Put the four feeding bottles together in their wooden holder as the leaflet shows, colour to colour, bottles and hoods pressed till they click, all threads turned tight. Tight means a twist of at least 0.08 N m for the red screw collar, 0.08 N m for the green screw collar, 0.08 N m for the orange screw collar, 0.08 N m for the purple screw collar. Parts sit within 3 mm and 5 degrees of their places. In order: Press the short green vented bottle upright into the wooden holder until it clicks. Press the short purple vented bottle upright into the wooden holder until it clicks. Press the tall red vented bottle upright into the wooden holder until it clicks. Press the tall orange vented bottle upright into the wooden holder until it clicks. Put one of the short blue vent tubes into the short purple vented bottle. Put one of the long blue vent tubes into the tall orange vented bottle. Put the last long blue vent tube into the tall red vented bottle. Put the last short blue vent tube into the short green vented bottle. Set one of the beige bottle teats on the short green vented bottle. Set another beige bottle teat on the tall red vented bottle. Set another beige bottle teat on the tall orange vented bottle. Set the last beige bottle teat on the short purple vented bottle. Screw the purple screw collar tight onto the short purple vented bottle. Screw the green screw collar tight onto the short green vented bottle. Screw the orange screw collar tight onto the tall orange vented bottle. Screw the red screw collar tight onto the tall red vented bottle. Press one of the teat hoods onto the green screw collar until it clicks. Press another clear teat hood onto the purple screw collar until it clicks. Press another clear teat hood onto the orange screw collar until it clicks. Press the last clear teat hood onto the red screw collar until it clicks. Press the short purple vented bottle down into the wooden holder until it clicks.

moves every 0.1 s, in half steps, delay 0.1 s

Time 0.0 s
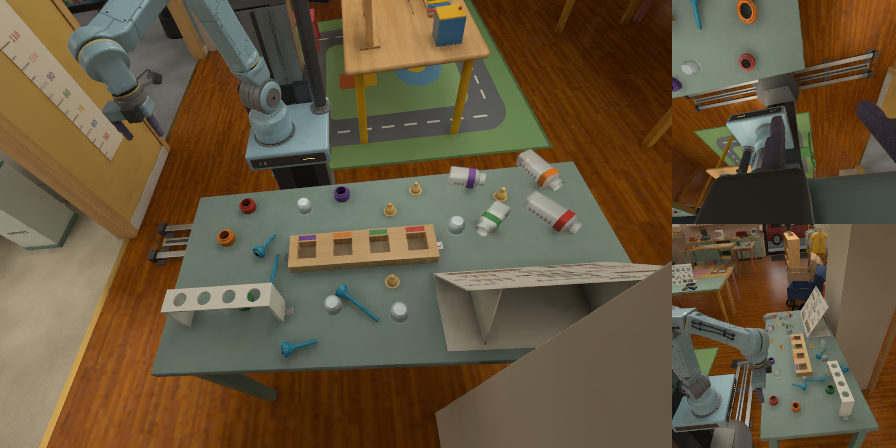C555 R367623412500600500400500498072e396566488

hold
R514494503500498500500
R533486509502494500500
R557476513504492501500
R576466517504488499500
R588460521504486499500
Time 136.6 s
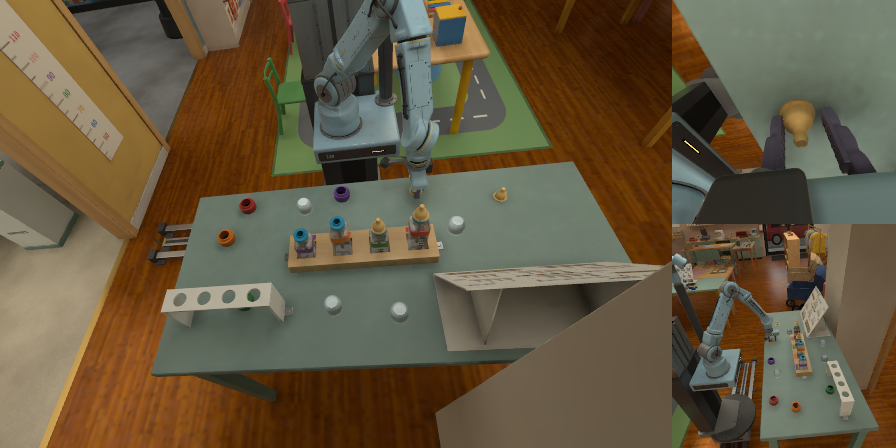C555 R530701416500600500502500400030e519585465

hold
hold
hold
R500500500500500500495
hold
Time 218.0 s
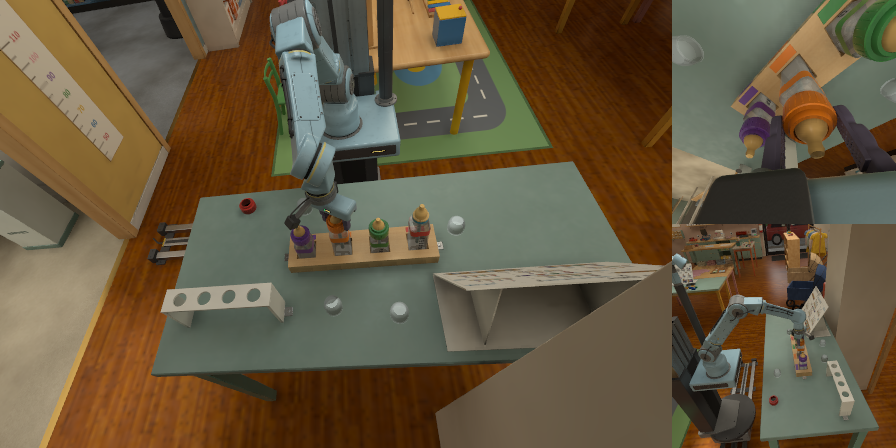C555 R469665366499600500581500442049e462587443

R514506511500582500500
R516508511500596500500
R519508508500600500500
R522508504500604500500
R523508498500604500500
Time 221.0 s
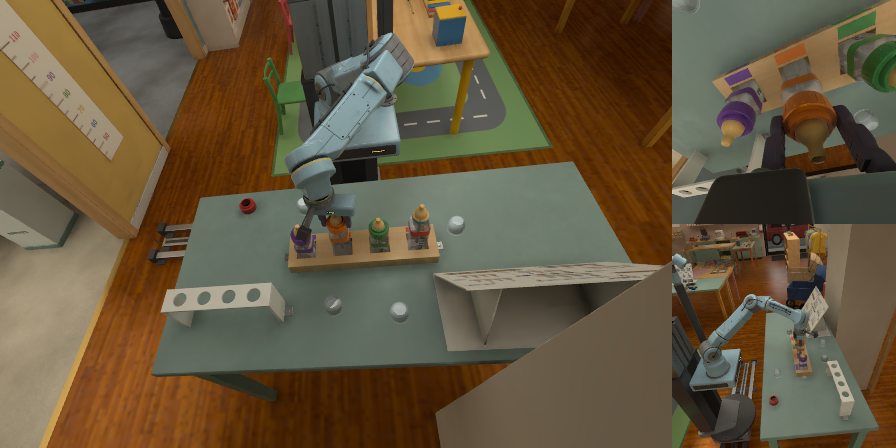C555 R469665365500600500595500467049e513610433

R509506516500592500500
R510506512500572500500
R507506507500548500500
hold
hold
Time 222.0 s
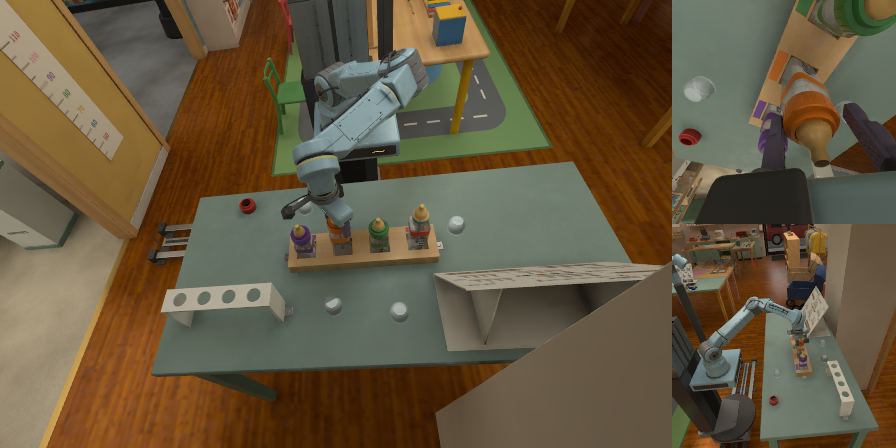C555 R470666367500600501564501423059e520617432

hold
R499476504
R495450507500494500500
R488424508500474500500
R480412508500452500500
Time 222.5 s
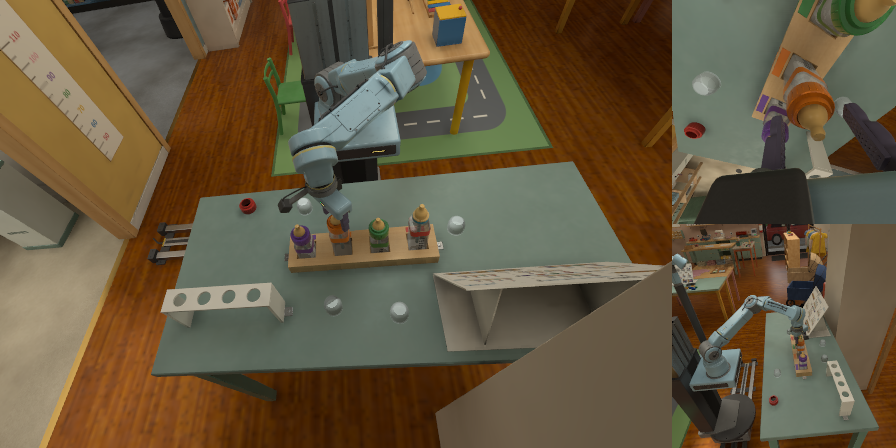C555 R470659368499600501567501425059e519613434

R457418520500442500500
R435440532500440498500
R419478537500440498500
R410506541500438500500
R410530541500438500500
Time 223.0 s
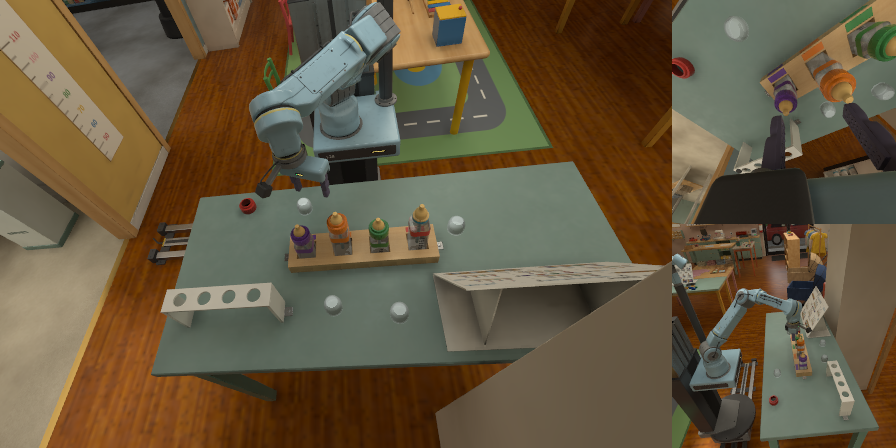C555 R454644376500600500596500472059e504595441

R415542540500440500500
R417552539500440500500
R419556537500440500500
R422558536500440500500
R424560536500442500500
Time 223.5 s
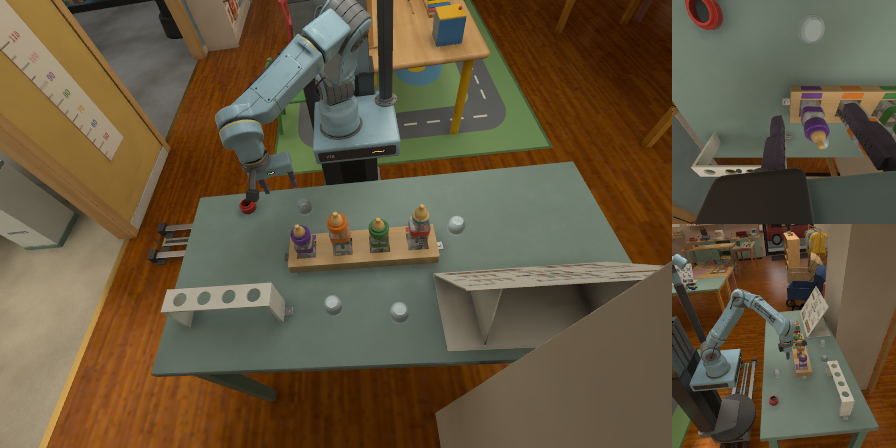C555 R428659388500600500593500536059e485588443

R426564534500440500500
R428568535500440500500
R428570535500440500500
R430570533500440502500
R431572531500438502500
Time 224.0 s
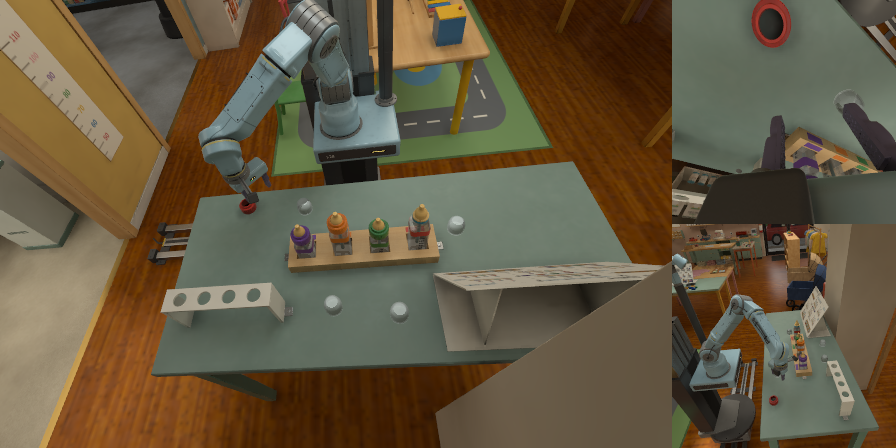C555 R408678397500600500559500581059e467590440

R437570530500442500500
R450560525500452500500
R466544516500466500500
R482524509500482500500
hold
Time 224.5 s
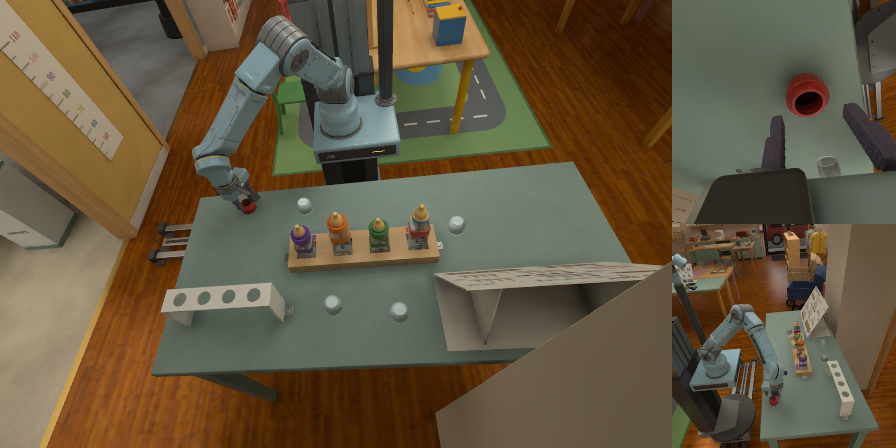C555 R395692403500600500524500597059e453594438

hold
R500500498500500500500
hold
R500504500
R500518500
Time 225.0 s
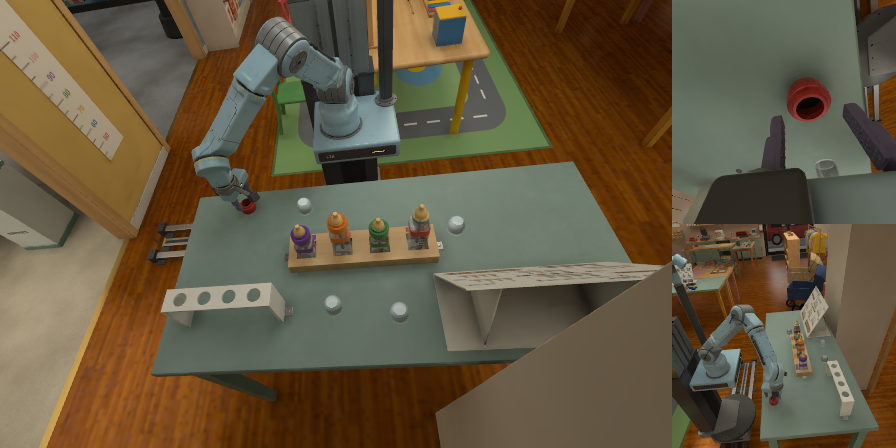C555 R395692403500600500524500597059e453595438

R500532500502500502500
R500534502
R502528502
R501518506
R503508507
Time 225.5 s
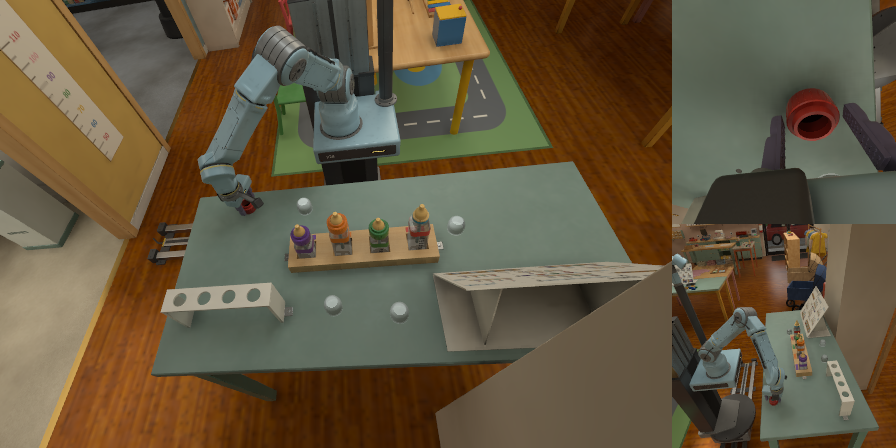C555 R395700403499600501524499597059e452598435

hold
hold
R500500500500500500486
hold
hold
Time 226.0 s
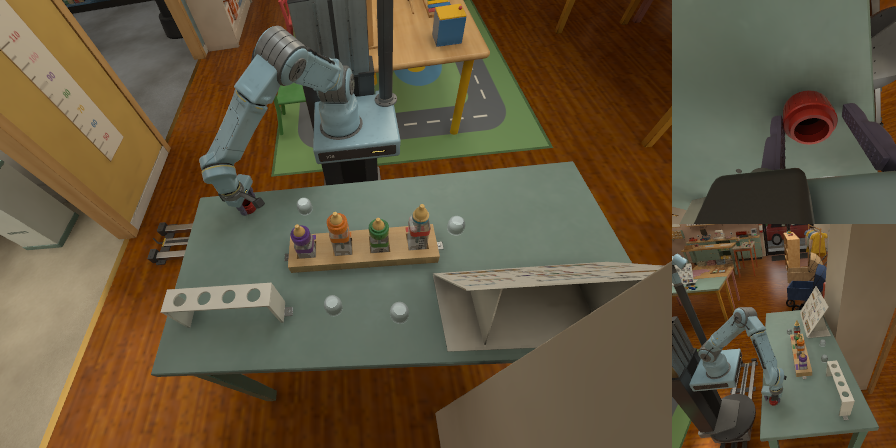C555 R396700404499600501524499597049e451598435

hold
hold
R500500500500500500494
hold
hold
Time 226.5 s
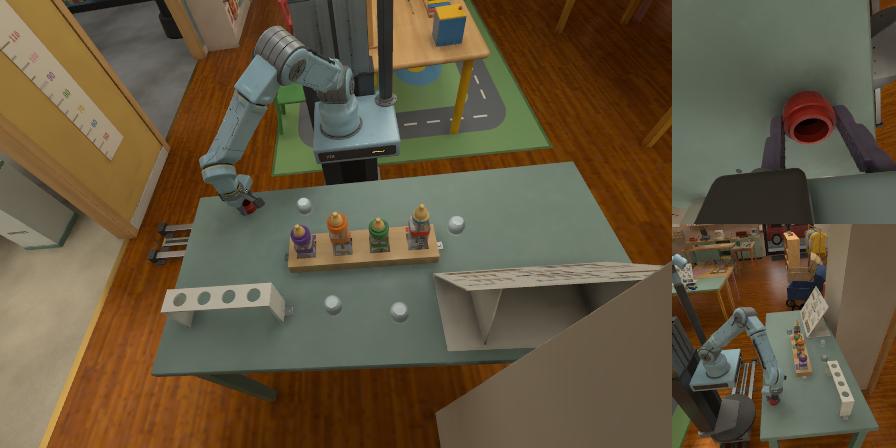C555 R396700404499600501524499597048e451598435

R502478498500494500500
R509454498500482500500
R528438493500460500500
R548436485500438498500
R565436482500428498500
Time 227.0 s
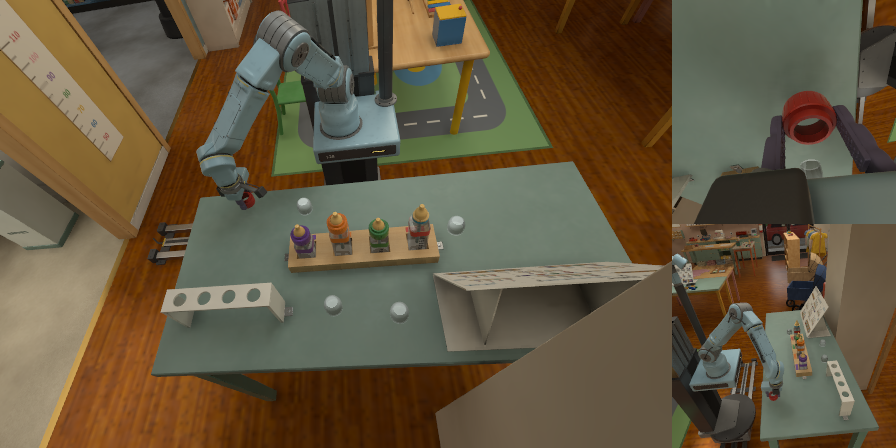C555 R402688402500600501494499600048e455590442

R571442479500426500500
R576450478500428500500
R580452477500426500500
R582456479500426500500
R582458477500426498500
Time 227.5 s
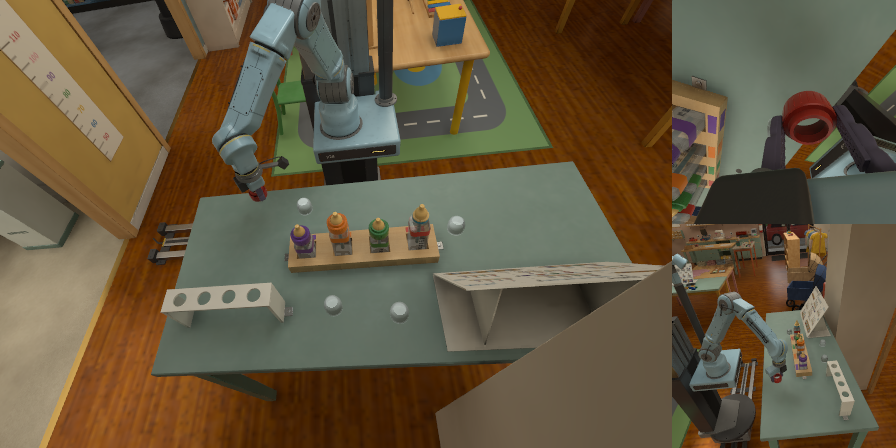C555 R423674396499600500431499572048e463580454

R582460475500426498500
R582460475500426500500
R584462478500426500500
R586462476500426500500
R586466476500426500500
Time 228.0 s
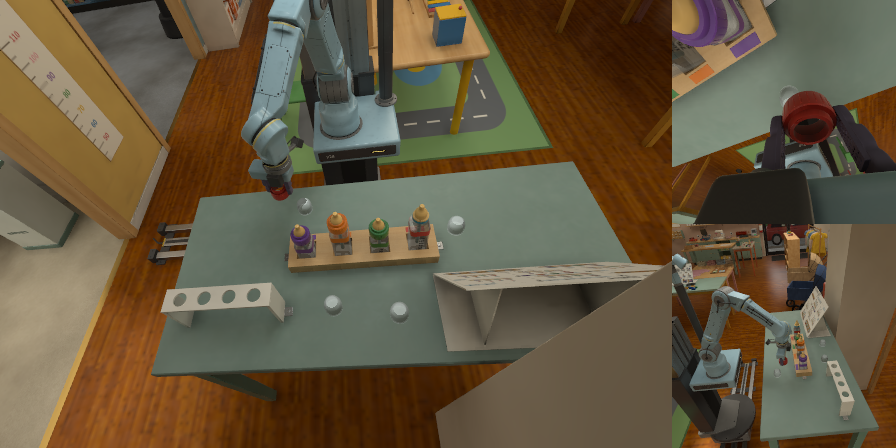C555 R444664390499600500401499516048e467576459

R586468476500426498500
R586468476500426498500
R585468474500426500500e523500496
R586470476500426500500
R588472477500426500500
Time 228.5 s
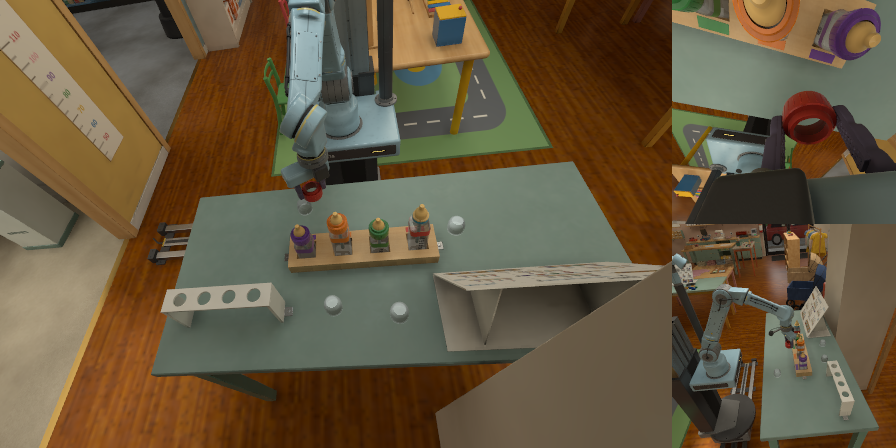C555 R470654383499600501419500441048e474576460

R586474476500426498500
R587476474500428498500
R589478475498426500500
R591480475498424500500
R591482475500426498500
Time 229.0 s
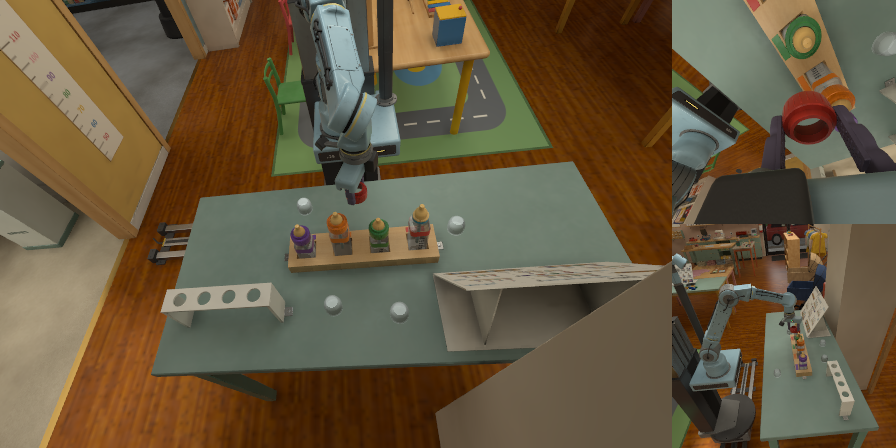C555 R494647376499600500478500402048e479579454

R591488473500426498500
R589494475498428500500
R584500478498432500500
R571508481500440500500
R548516485500458500500
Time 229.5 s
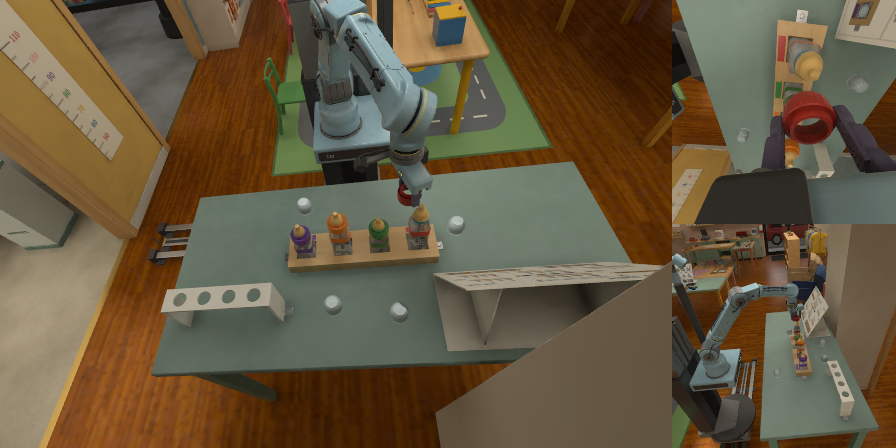C555 R516646370500600500538500407048e485585446

R524510492500478498500
R507504497
hold
hold
R495518497500476502500
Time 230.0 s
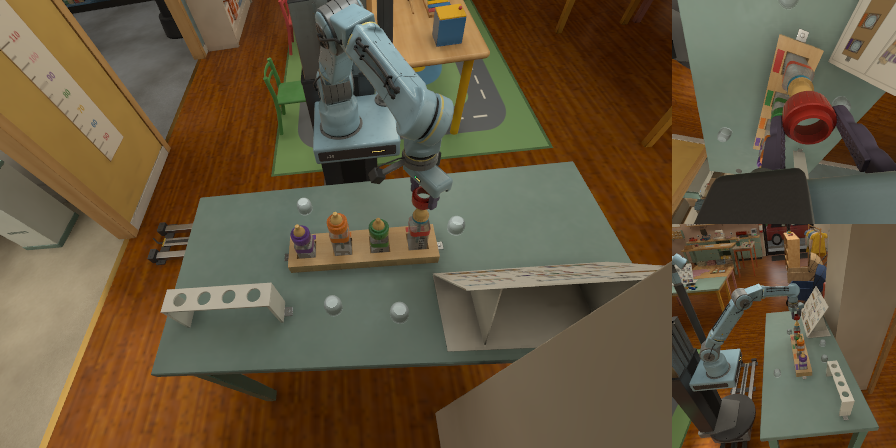C555 R521648368500600500551500414048e487589443

R489538494500452502500
R490552490500442500500
R490554490500440500500
R492544490500444500500
R496530491500454500500
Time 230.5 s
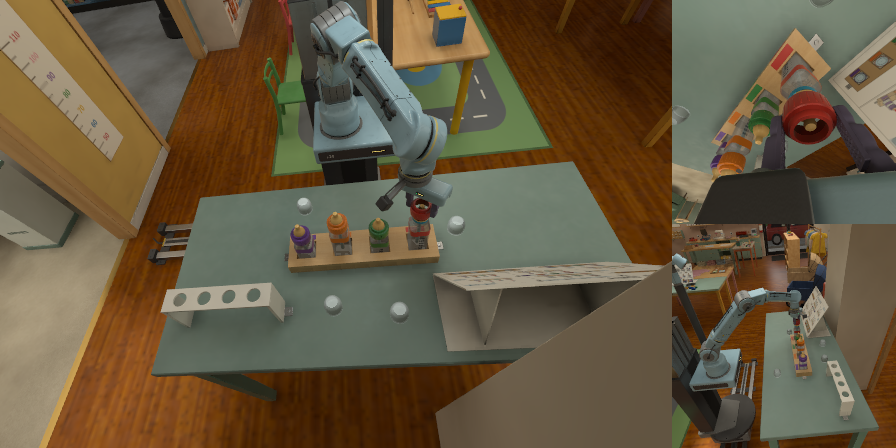C555 R518660366499600500587501451048e484592438

R497518493500466500500
R497512495500478500500
R498506498500490500500
hold
hold
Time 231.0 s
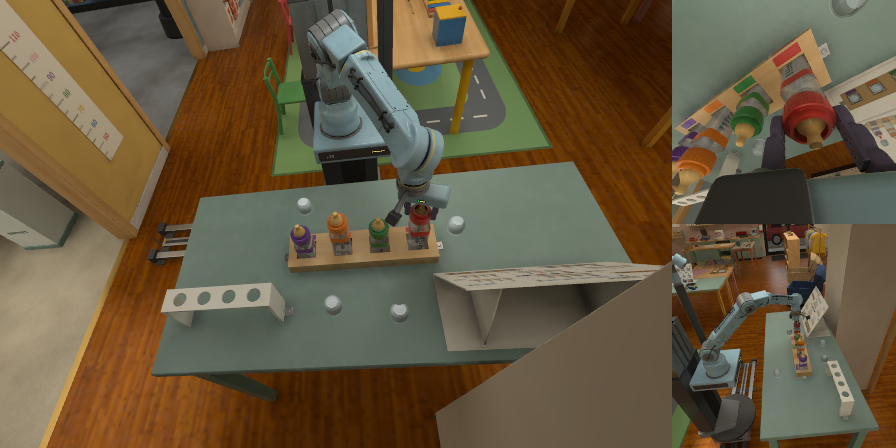C555 R518663365499600500595501467048e482594436

hold
R500502502
R500506502500504500500
R503508505500528500500
R506506509500556500500
R509506514498580500500
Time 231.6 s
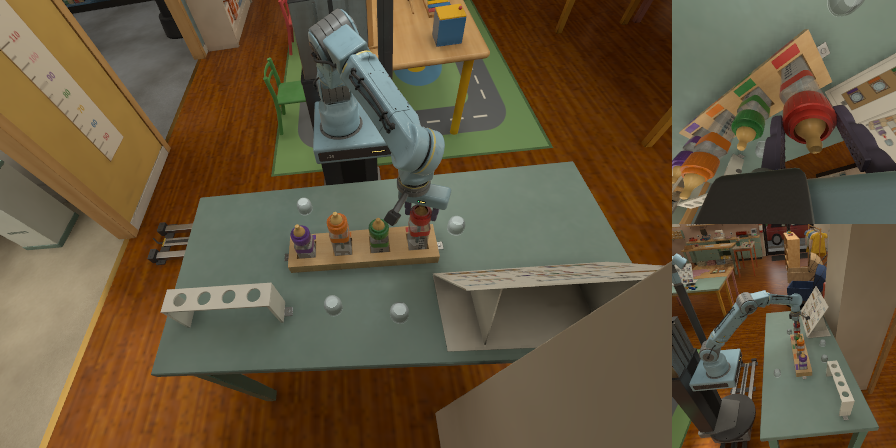C555 R518663366499600500589501454048e484593437

R513506515498594500500
R516506511500600500500
R521506508500604500500
R522506504500604500500
R522506500498604500500
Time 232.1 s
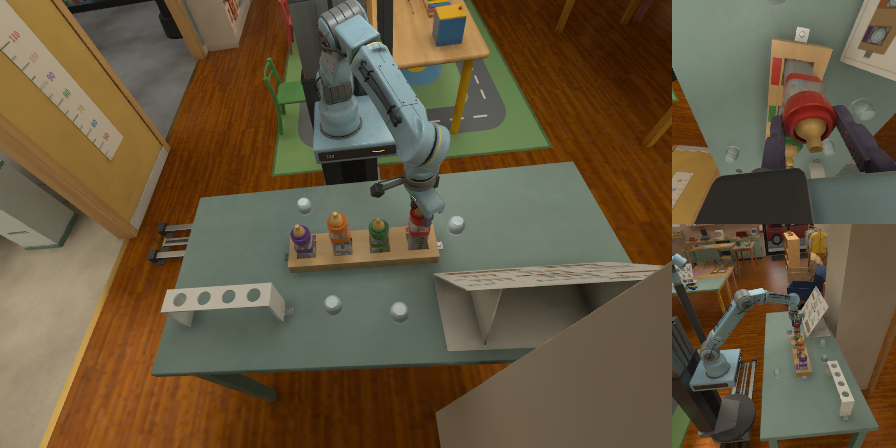C555 R523664369499600500518500402048e491591441

R521506496500606500500
R520506492500606500500
R519506487500606500500
R518506483500612500500
R514506480500612500500
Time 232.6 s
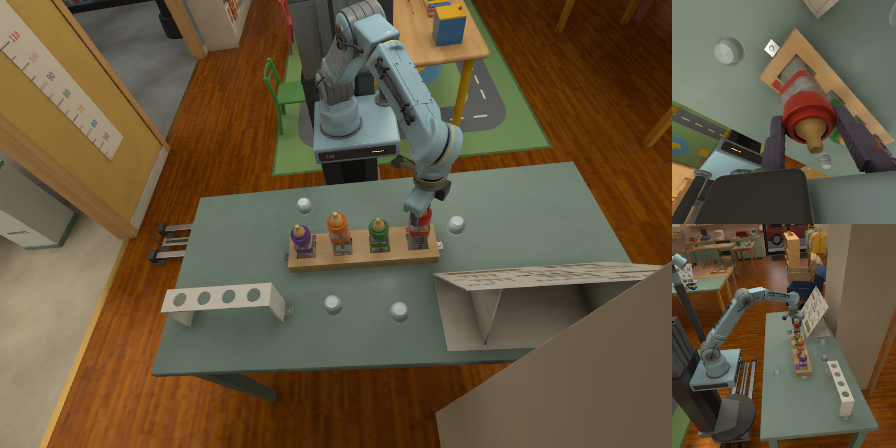C555 R528664367500600500427500432048e500594441

R509506477500612500500
R503506476500610500500e538526493
R499506475500614500500e536526493
R494506476500614502500
R488506477500612500500
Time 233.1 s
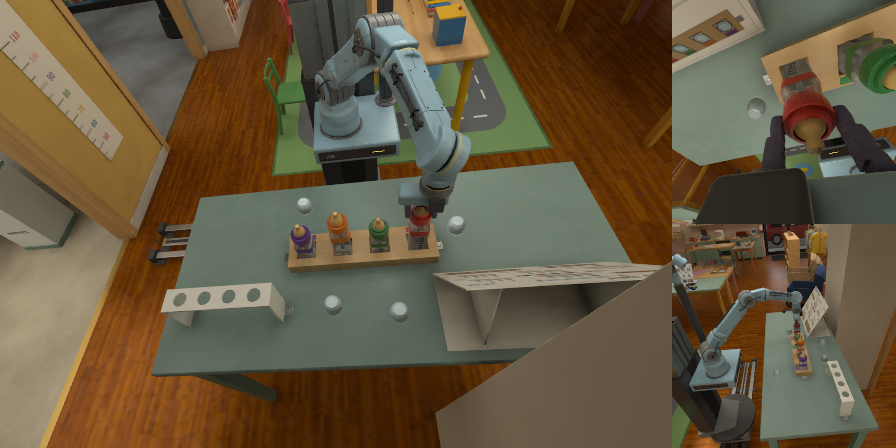C555 R530664362500600500405500531048e509600439

R483506480500614500500
R481506484500612502500
R478506488500612502500
R475506493500614500500
R476506497500612500500
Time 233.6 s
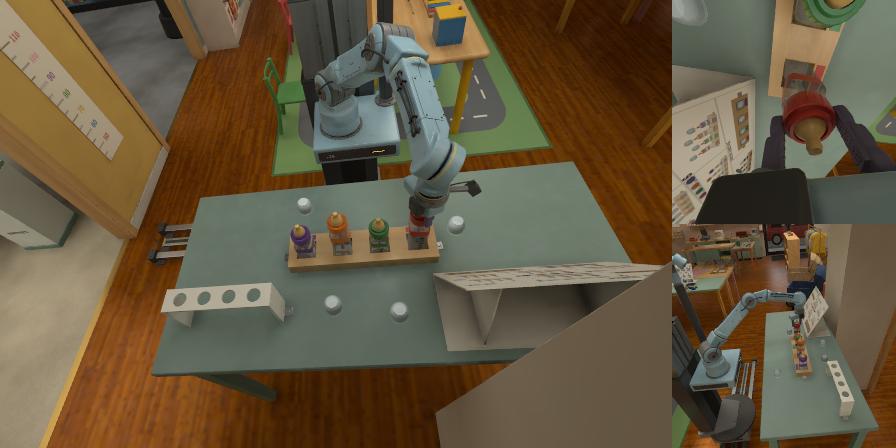C555 R525664357499600500481500598048e514604438

R475506503500612500500
R478506508500612502500
R479506512500614500500
R482506517500614500500
R486506520500614500500
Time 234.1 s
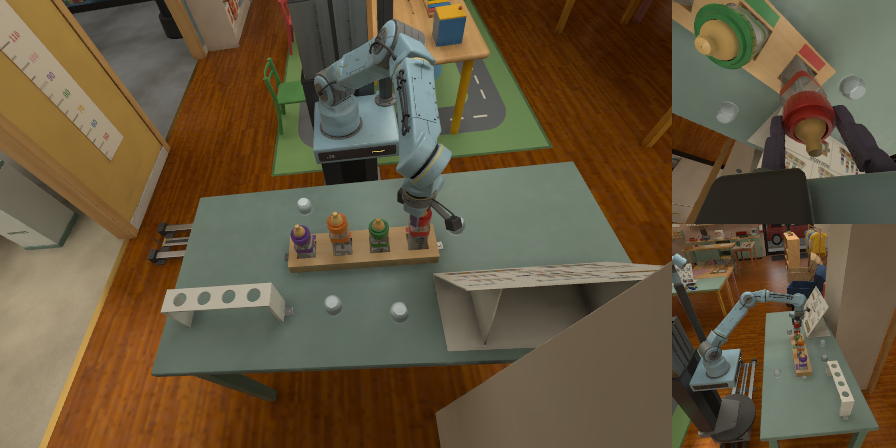C555 R520664359500600500576500565048e520605441

R491506523500612500500e545516519
R498506522500610500500e549522520
R502506521500604502500e546522517
R505506517500586502500e540522514
R504506513500562500500e533524509
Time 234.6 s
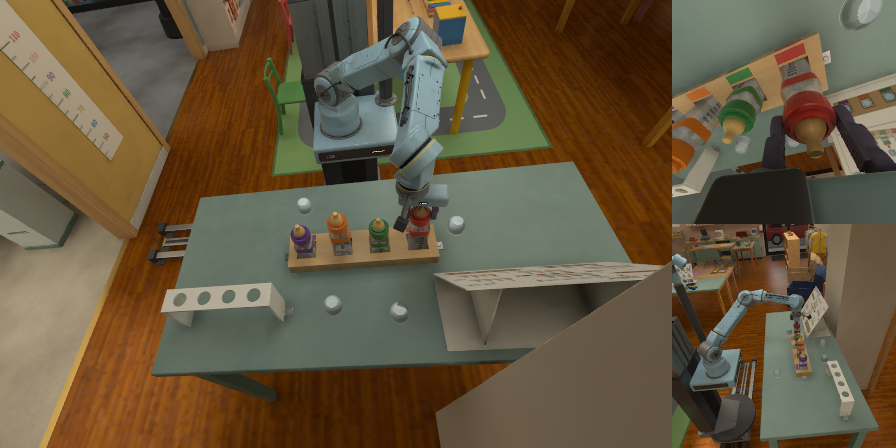C555 R518664365500600500598500478048e529608446

R501506504500528500500e520518504
hold
R500506500
hold
R500506500500502502510
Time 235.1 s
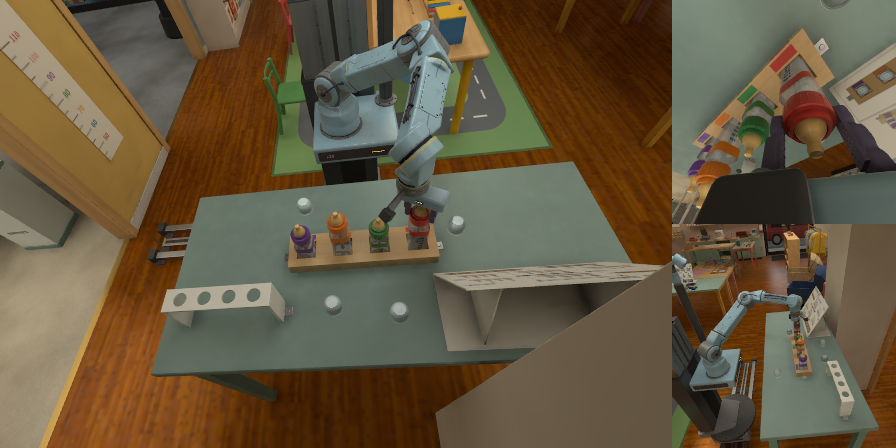C555 R519664366500600500588500452048e533611447

hold
hold
hold
R498498498500486500500
R495498493500462500500
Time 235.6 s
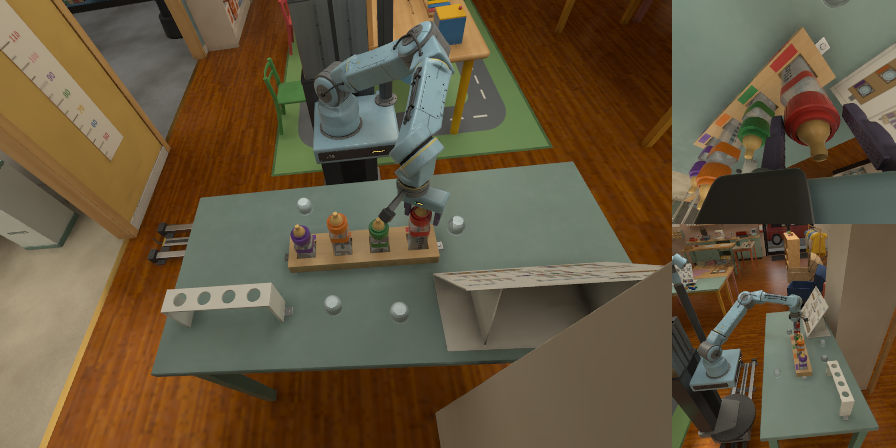C555 R519665366499600500588501453058e534612447

R493496486500434500500
R494498480500412500500
R499500475500398500500
R505500476500394500500
R509500477500394500500
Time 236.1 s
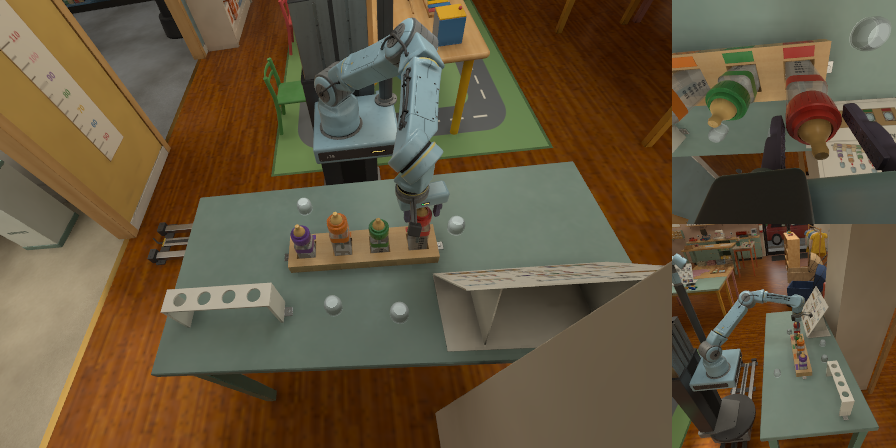C555 R518665362499600500596501527058e526607443

R512500480500396500500
R518498481500392500500
R521498486500394500500
R524498491500394500500
R525500495500396500500
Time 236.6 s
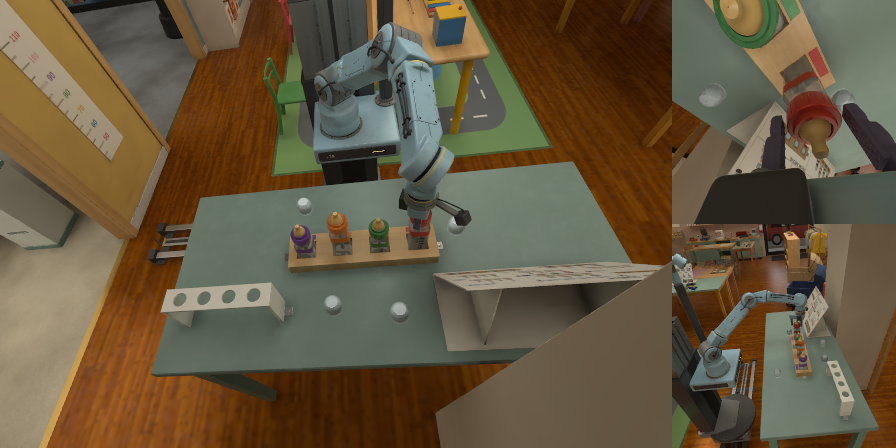C555 R523664357500600500518500598058e515605438

R527500499500392502500
R526500505500392502500
R524500513502392500500
R521500516502394500500
R517500520500394500500
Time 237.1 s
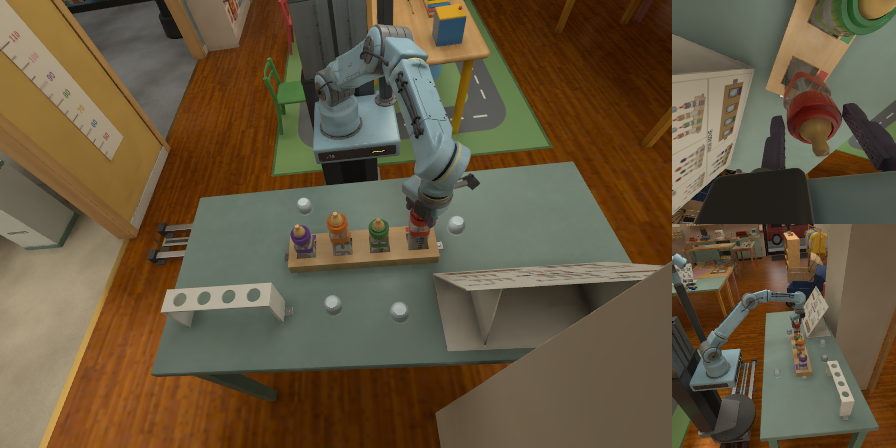C555 R529664358499600500426499567058e511603437

R513500525500392500500
R507500526500396500500
R501500525500394500500e483476515
R495500526500394500500
R493500527500392500500
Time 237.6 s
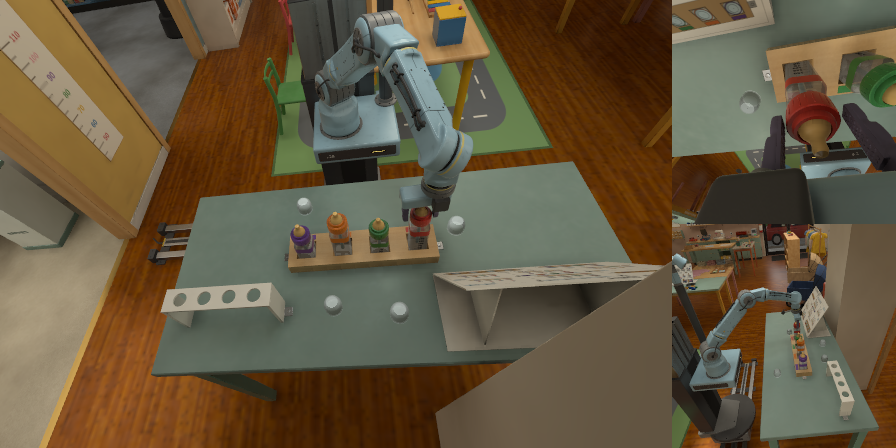C555 R531664364500600500402499480058e507597440

R488500522500396502500
R482500519500394502500
R478500516500394500500
R475500511500394500500
R475500505500394500500
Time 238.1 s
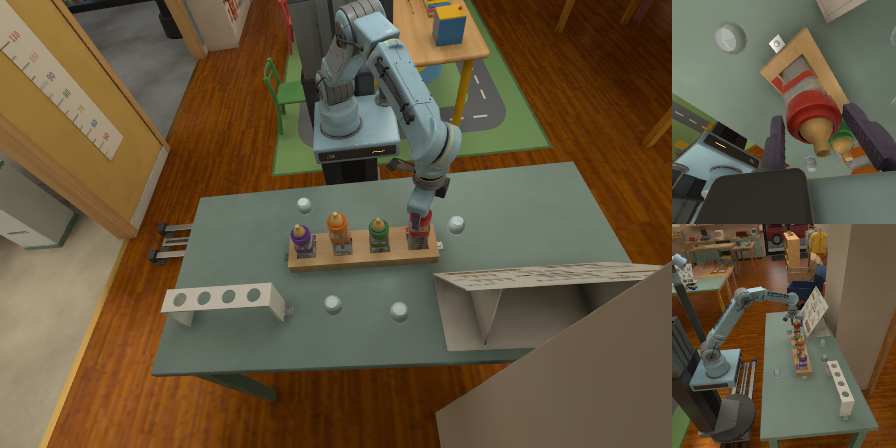C555 R526665370499600499476499403058e495591443

R475498501500398500500
R474500495500398500500
R475500491500400500500
R478502486502400500500
R483500482502400500500
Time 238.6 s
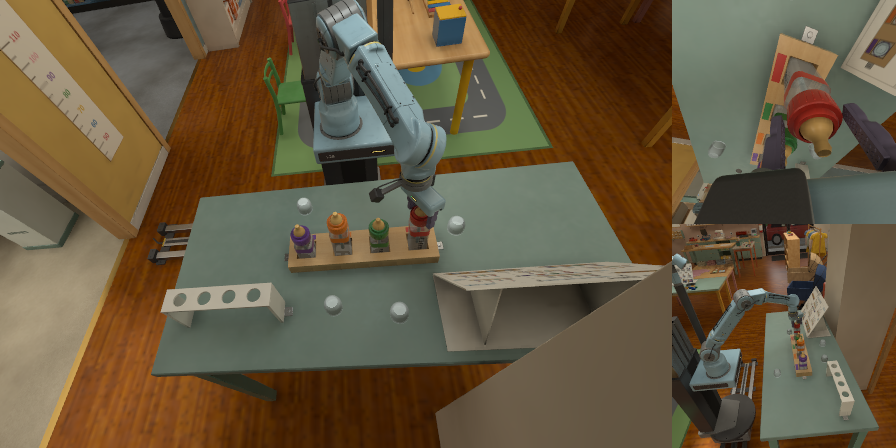C555 R519664369499600500559500419058e487590441

R485500481500404500500
R493500482500418500500
R501500484500434500500
R504500489500464500500
R501500496500488500500
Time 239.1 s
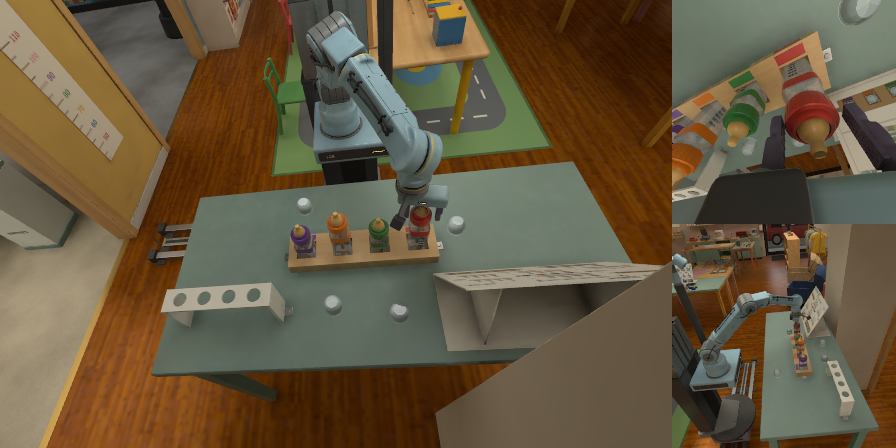C555 R517665364499600500599501483058e482595435

hold
hold
R500500500500502500487
hold
R502500500
